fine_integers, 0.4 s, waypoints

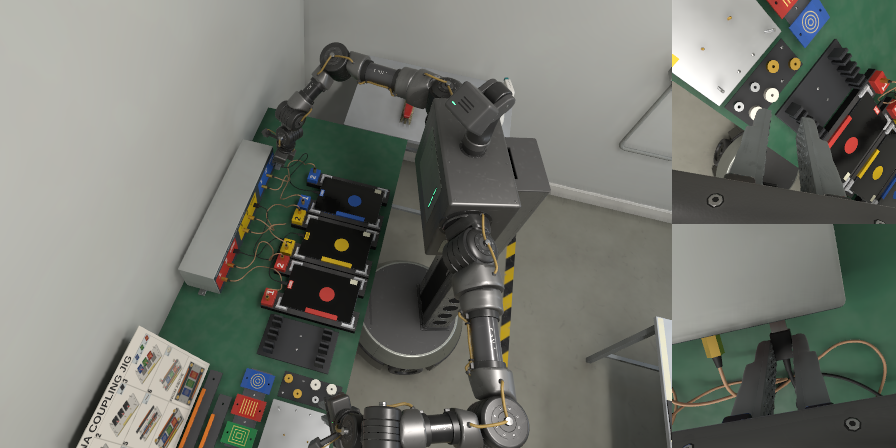R 602 -343 71, 25 -7 -97, -26 -97 0, 15. L 409 587 284, 35 -33 -88, 23 -88 42, 22. Base. Camera 439 757 1475, -4 -51 -86, -100 0 5
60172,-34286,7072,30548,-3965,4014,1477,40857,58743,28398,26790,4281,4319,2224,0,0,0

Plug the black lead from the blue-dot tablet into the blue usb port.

61717,-34720,7073,30529,-3939,4072,0,40857,58701,28422,26794,4280,4320,2224,9,0,1
